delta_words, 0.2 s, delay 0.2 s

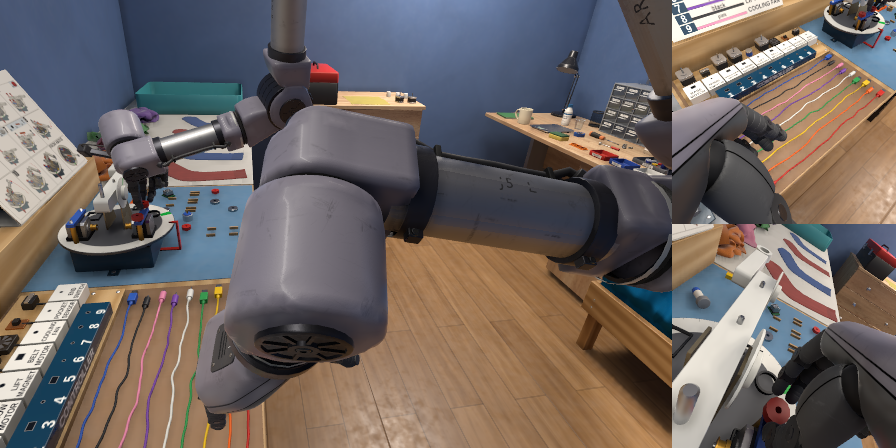R -433 423 886, -10 99 2, -4 -3 100, 25, tips 14 26 124, 22 66 125, 5 67 124, -11 40 62, -27 38 56. L -30 300 288, 38 81 45, 93 -32 -19, 96, tips 15 12 123, 26 -105 124, 5 -106 125, -16 -106 122, -40 -102 103. Base. Camera 568, 2 46 89, 100 -5 0

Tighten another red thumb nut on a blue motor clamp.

R down 2 near 1 tipaway 4 ccw 42 tipleft 1 close 9t501507499i500496500m500495501r500500503l500500503 L right 0 tipaway 0 B500500500
